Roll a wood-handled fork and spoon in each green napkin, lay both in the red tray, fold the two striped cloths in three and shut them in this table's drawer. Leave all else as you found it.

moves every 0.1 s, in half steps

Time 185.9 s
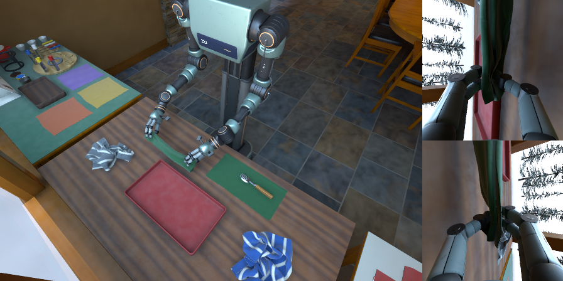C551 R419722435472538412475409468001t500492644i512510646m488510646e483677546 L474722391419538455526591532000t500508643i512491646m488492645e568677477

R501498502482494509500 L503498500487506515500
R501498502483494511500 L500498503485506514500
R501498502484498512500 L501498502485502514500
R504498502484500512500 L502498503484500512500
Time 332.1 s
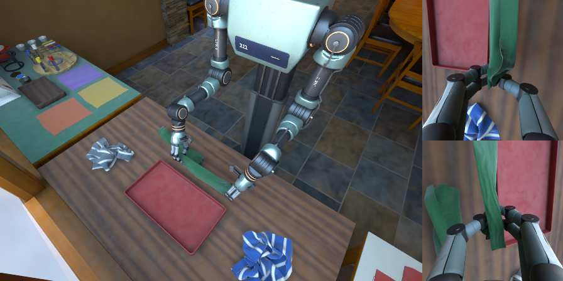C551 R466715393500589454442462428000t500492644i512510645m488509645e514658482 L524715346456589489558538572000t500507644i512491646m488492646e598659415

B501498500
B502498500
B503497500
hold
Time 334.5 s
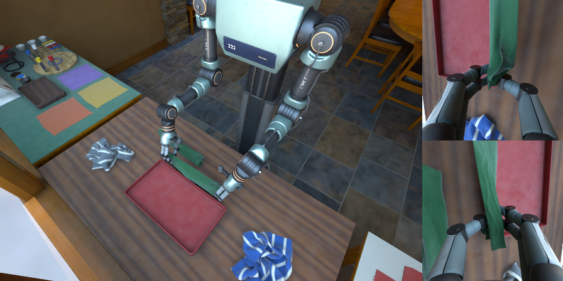C551 R454715392500589454442462428000t500492644i512510645m488509645e503658482 L512715345456589489558538572000t500507644i512491646m488492646e587659414

B504496500
B503496500
B503497500
B503497500
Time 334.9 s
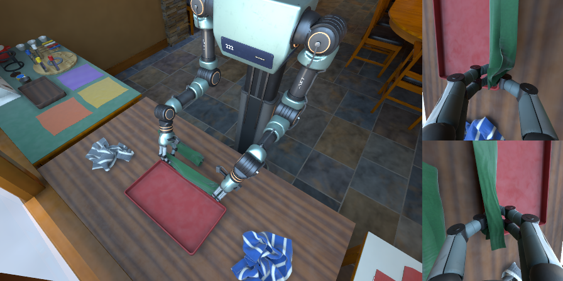C551 R452715392500589454442463428000t500492644i512510645m488509645e501658482 L510715345456589489558538572000t500507644i512491646m488492646e585659414

B503497500
B502497500
B502498500
B502498500
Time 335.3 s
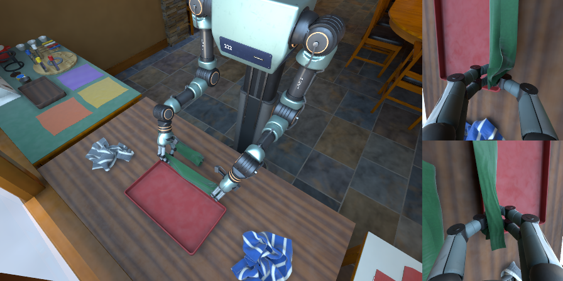C551 R450715392500589454442463428000t500492644i512510645m488509645e499658482 L508715345456589489558538572000t500507644i512491646m488492646e583659414

B502498500
hold
B501499500
B501499500
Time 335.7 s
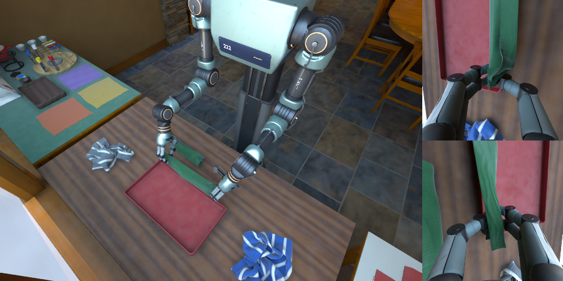C551 R449715392500589454442463428000t500492644i512510645m488509645e498658481 L507715345456589489558538572000t500507644i512491646m488492646e583659414

hold
hold
hold
hold
R487498480495500504500 L487498480495500504500
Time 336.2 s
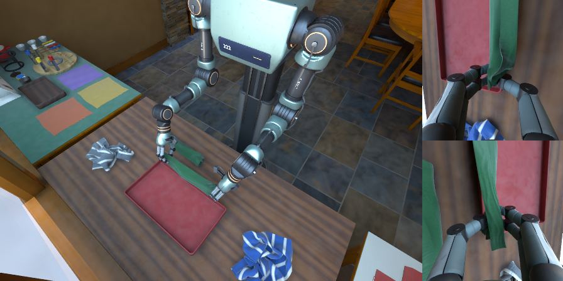C551 R449715392500589454442463428000t500492644i512510645m488509645e498658481 L507715345456589489558538572000t500507644i512491646m488492646e582659414

R471498457492500506500 L472498458492500506500
R463498443492500509500t500507497i500494498m500494498 L464498444491500507500t500492497i500507498m500506498
R464498444492500509500t500509495i500492497m500492497 L465498446491500507500t500490496i500509497m500508497
R468498449492500509500t500511494i500490496m500491496 L468498449491500507500t500488495i500510496m500509496
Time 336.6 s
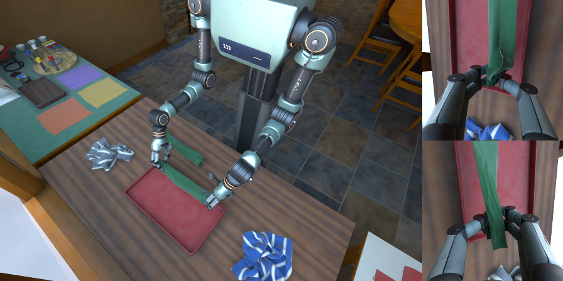C551 R442715381496586449444456430000t500492644i512509645m488509645e493657474 L500715335452586484556544570000t500507644i512491646m488492646e578658407

R469496453489500509500t500513494i500489496m500489496 L471496454491500507500t500486493i500512495m500512495
R470496458489500509500t500515493i500487495m500488495 L471496457489500509500t500484492i500514494m500513494
R468498459490502510500t500517491i500486494m500486494 L471498459489498509500t500482490i500516493m500515493
R466500460492502509500 L468500459491498507500
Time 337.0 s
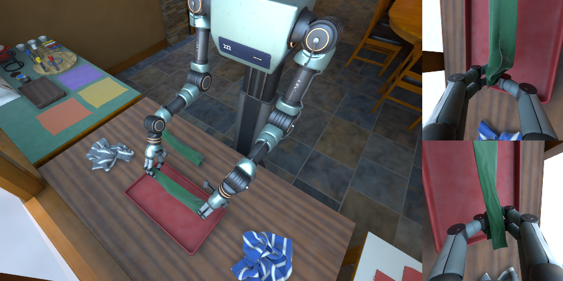C551 R436715371490582443447448433000t500493644i512509646m488509646e488656468 L494715325447582478553552567000t500507644i512491646m488492646e574656400

R466504460491500507500i500486494 L467502457491500507500
R465508459491500507500 L466506456491500507500
R465512459491500507500 L468512459491500507500
R468512462489500509500 L470514462489500509500
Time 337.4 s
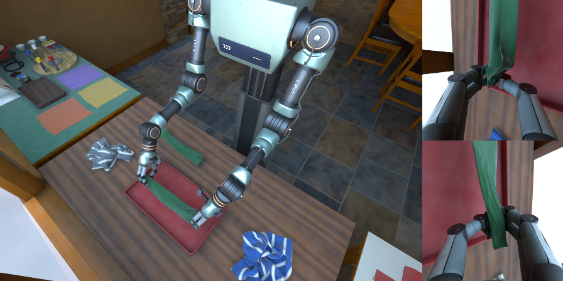C551 R428717362486578438450441437000t500493644i512509646m488509646e482653461 L486717316443578473550559563000t500507644i512491646m488492646e568653393

R471514467489500509500 L474514467489500509500
R480516475491500507500 L480514475491500507500
R486514483491500507500 L486514483491500507500
R494514492 L495514491
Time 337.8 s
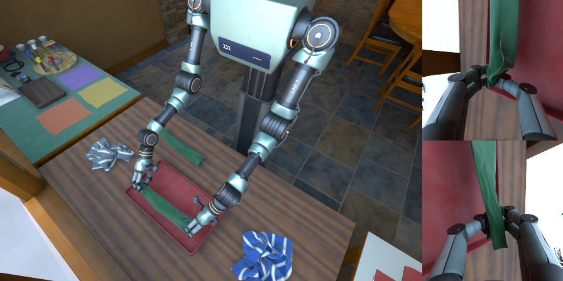C551 R424720356483573434453435441000t500493644i512509646m488509646e477649456 L482720310439573468547565560000t500507644i512491646m488492646e564649387

R499514498t500515492i500488494m500487494 L500514497t500485492i500514494m500513494
R500514500t500509496i500492497m500492497 L500514500t500490495i500509496m500508496
R501516502t500506498i500494498m500494498 L498516501t500493497i500507497m500506497
R502514499 L498514501
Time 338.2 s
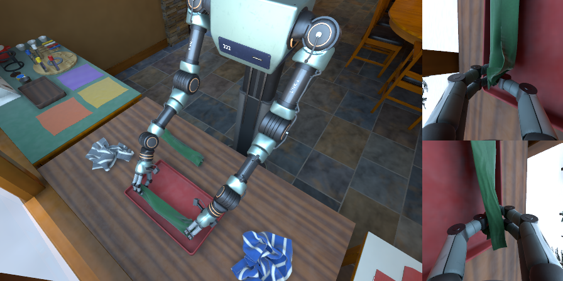C551 R423724355482572433454433442000t500492644i512509646m488509646e475648454 L481724309438572467546567558000t500507644i512491646m488491646e562648384

R502510499 L500512503
R504508502502500499500t500507497 L501508504502500499500
R507506505503500498500 L502504506503500498500
R508502507505500496500 L505502509505500496500
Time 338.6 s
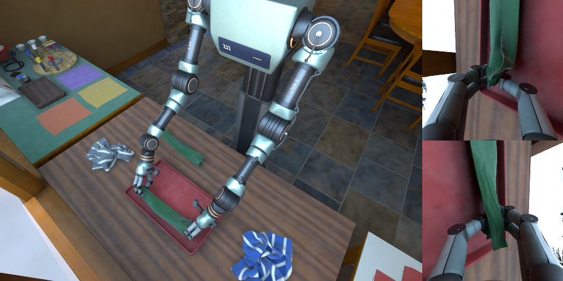C551 R423727355482572433453434441000t500492644i512509646m488509646e474647452 L481727309439572467547566559000t500507644i512491646m488491646e561646383

R509502508505500496500 L507504512505500496500
R510502510505500496500 L507500512505500496500
R511500511505500496500 L508500514505500496500
R509498508503500498500 L506498511503500498500
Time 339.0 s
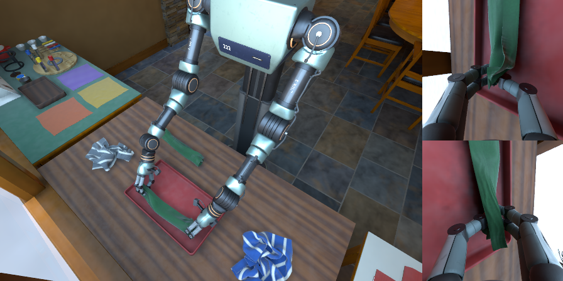C551 R425728357484575436451438439000t500492644i512509646m488509646e474647453 L482728311441575470549562561000t500507644i512491646m488491646e562647384

R505498506
hold
hold
hold
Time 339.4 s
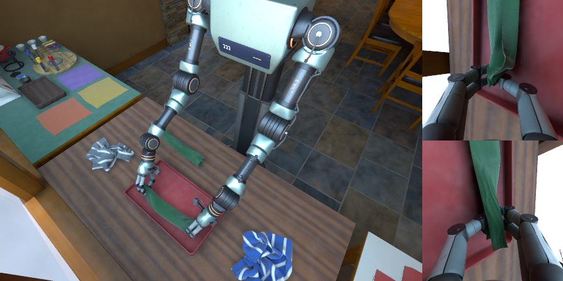C551 R425728357485576436451438438000t500492644i512509646m488509646e475647453 L482728312442576471549562562000t500507644i512491646m488491646e562647384

hold
L500496503
hold
L500496503
hold
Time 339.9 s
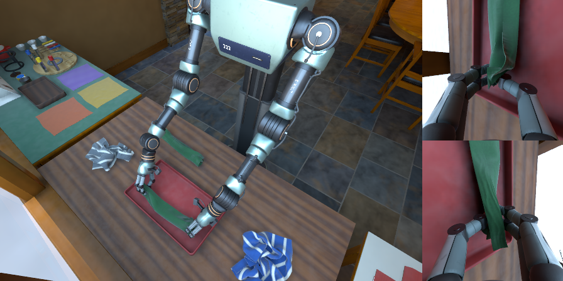C551 R425728357485576436451438438000t500492644i512509646m488509646e475647453 L482728312442576471549562562000t500507644i512491646m488491646e562647384

hold
R501496502t500506497i500494498 Lt500494497i500506497m500506498
R501496502502500499500t500501499i500498499m500498499 L502494503502500499500t500499499i500502499m500502499
R501494502t500495501i500503500m500503500 Lt500505501i500497500m500497500
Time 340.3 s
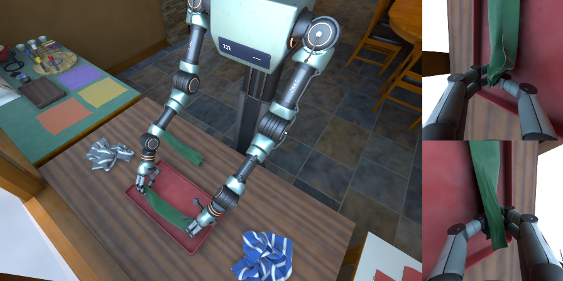C551 R425728357485576436451438438000t500492644i512509646m488509646e475647453 L482728312442576471549562562000t500507644i512491646m488491646e562647384

R501494502502500499500t500493501i500505500m500505500 L501494502502500499500t500507501i500496500m500495500
R504496502502500499500t500490501i500508501m500508501 L501496502502500499500t500511501i500492500m500491501
R503496500503500498500t500494501i500505501m500505501 L501494502502500499500t500506501i500495501m500495501
R501494502t500494500i500506500m500506500 L501496502503500498500t500506500i500494500m500494500
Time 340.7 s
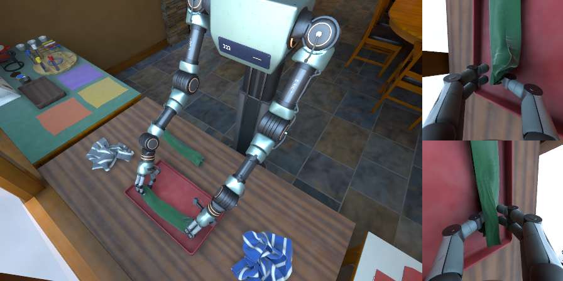C551 R426727357486577438450440437016t500483646i512516647m488516647e475647453 L482727312443577472550560563015t500517646i512485646m488485647e561647384

R500494503502500499500m500504500 L501494502i500496500m500496500
Rt500495500i500505500m500505500 Lt500505500i500494500m500495500
R502494503 L502496503i500496500
R502494506t500496500i500505500m500505500 L505494503t500505500i500495500m500495500
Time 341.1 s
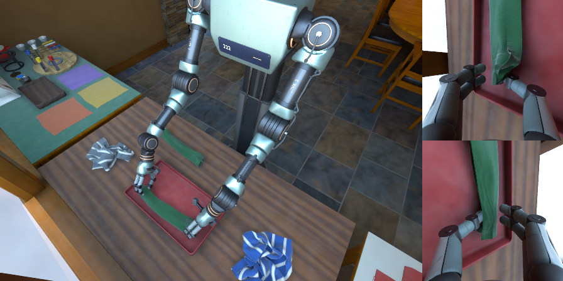C551 R425727357486578439450441437025t500478646i512520647m488520647e475647453 L482727312443578473550559563025t500521646i512480647m488480647e561647384

R503494508t500497500 L507494505
R503496510t500495500i500505500m500505500 L509494505t500505500i500495500m500495500
R505494509 L508496507
R505494509t500495500i500505500m500505500 L509496505t500505500i500495500m500495500
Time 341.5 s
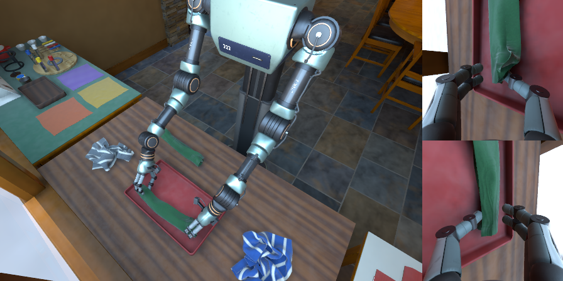C551 R426726359486578439450441437035t500473646i512525647m488525647e476648455 L483726313443578473550559563035t500527646i512475647m488475647e563648385

R505494509 L508494507
R507496512t500497500i500504500m500504500 L512494509t500503500i500496500m500496500
R505496513502500499500t500497500i500503500m500503500 L511496511502500499500t500503500i500497500m500497500
R507496515 L513496510
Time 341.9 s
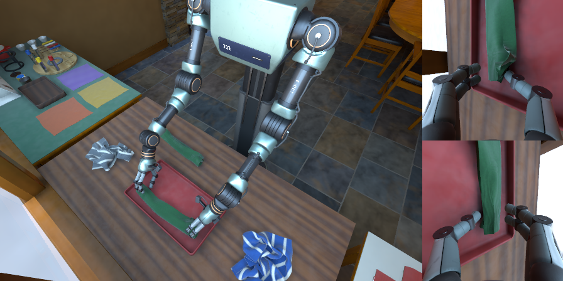C551 R427726360487578439449442437043t500469646i512529647m488530647e477650457 L485726314444578473550558564043t500530646i512471647m488471647e565650388

R509496518502500499500t500497500i500503500m500502500 L514496512502500499500t500503500i500497500m500497500
R512496519502500499500t500498500i500502500 L517496515503500498500i500498500m500498500
R512494519502500499500t500498500i500502500m500502500 L515494516t500502500i500498500m500497500
R512494519502500499500m500502500 L516494518502500499500
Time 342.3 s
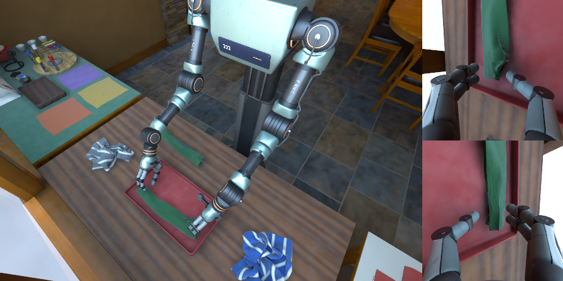C551 R429725364487579440449443436048t500467646i512532647m488531647e480652460 L488725317445579474551557565048t500533646i512468647m488468647e568652390

R512494519503500498500t500497500i500503500m500504500 L515492516502500499500t500503500i500497500m500497500
R514488517506500495500m500503500 L512488516506500495500
R512480516509500493500t500496500i500504500m500504500 L512480516509500493500t500504500i500496500m500497500
R512470516511500491500 L512470516511500491500m500497500
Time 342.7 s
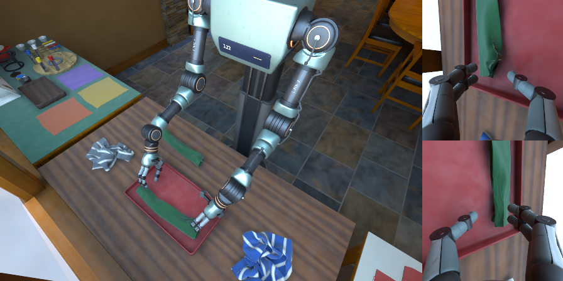C551 R431723367490582443447447433053t500464646i512534647m488535647e482653463 L491723320447582477553553567053t500536646i512466647m488466647e570653393

R512460516511500491500t500496500i500504500m500504500 L514460517511500491500t500504500i500496500m500496500
R514450517511500491500i500504500 L512450516511500491500i500496500m500496500
R512452516511500491500i500503500 L512452516511500491500i500497500
R509466511 L509466511
